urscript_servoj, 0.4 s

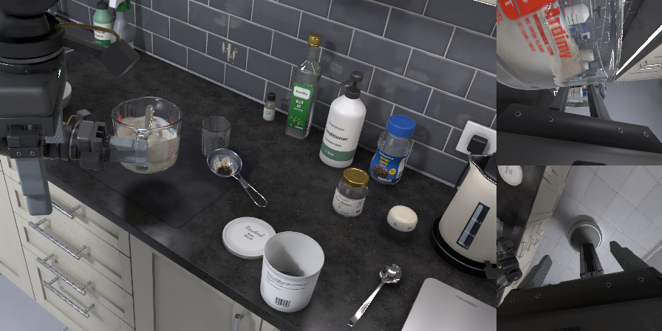R joints 159 -2 -122 103 -34 59 -154, 387 8 1340, 0 0 -100, 0 -100 0, 110. L joints 24 78 -85 129 60 -20 -65, 481 405 1060, 99 -14 -10, 4 -37 93, 34. Torso joints 832. Camera 488 -435 1679, 20 77 -61, 98 -18 10
servoj([2.7717, -0.0399, -2.1346, 1.8021, -0.5855, 1.0257, -2.6793]) # right
rq_move(0) # right
servoj([0.4187, 1.3527, -1.4755, 2.2476, 1.0405, -0.3521, -1.1403]) # left
rq_move(177) # left
set_torso([0.832])

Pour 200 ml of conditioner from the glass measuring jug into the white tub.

servoj([2.7733, -0.0336, -2.1336, 1.8107, -0.5851, 1.0215, -2.6779]) # right
servoj([0.4895, 1.3815, -1.4458, 2.3137, 0.8655, -0.3524, -1.0612]) # left
rq_move(85) # left
